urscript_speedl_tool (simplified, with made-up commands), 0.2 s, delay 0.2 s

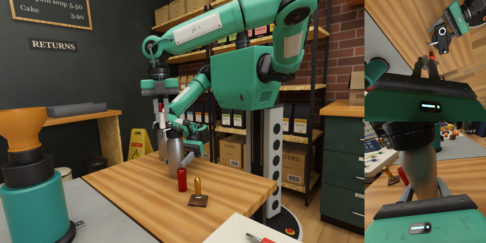R -42 269 682, -53 26 -81, -84 0 55, 60. L -70 99 629, -1 100 0, 99 1 13, 17. Base. Camera 323, -1 18 98, 100 6 0

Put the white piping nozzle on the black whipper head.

right: speedl(in_tool([0.000, 0.000, 0.000, 0.00, 0.00, 0.00]), a=5)
right: rq_move(143)
left: speedl(in_tool([-0.008, 0.099, -0.015, -0.03, -0.01, -0.91]), a=5)
left: rq_move(255)
set_base([0.000, 0.000, 0.00])
